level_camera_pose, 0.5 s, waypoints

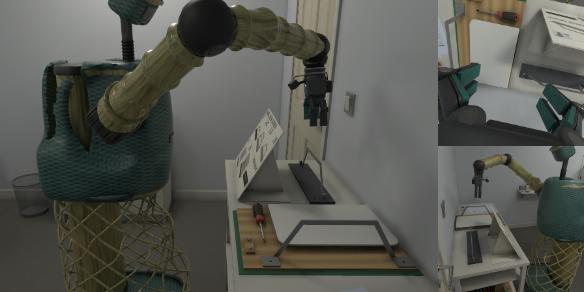R 311 255 1076, 8 99 -7, 9 6 99, 112. Base. Camera 568, 0 30 95, 100 -1 0
R578564519508599493509506599112 B500500500

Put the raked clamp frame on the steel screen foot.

R573578474503600495505505600112
